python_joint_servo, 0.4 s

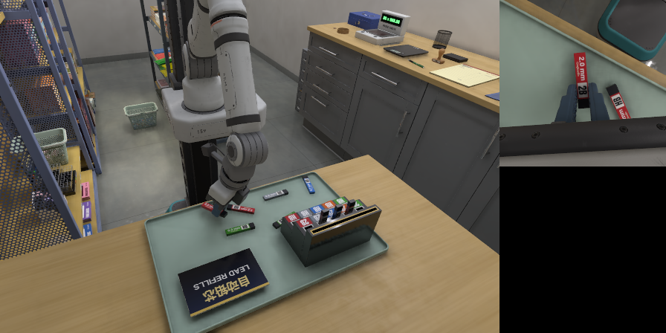R joints 4 41 105 -18 49 -26, 530 -88 900, -25 -22 -94, -60 80 -3, 15. Torso joints 552. Base. Camera 1066 -228 1460, -73 30 -61, 36 93 2
arm.servo_j([0.072, 0.720, 1.837, -0.323, 0.858, -0.462])
arm.gripper.move(0.015)
torso.move(0.552)
base.move(0.000, 0.000, 0.000)

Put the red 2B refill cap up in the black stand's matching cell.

arm.servo_j([0.055, 0.561, 1.950, -0.179, 0.555, -0.327])
arm.gripper.move(0.011)
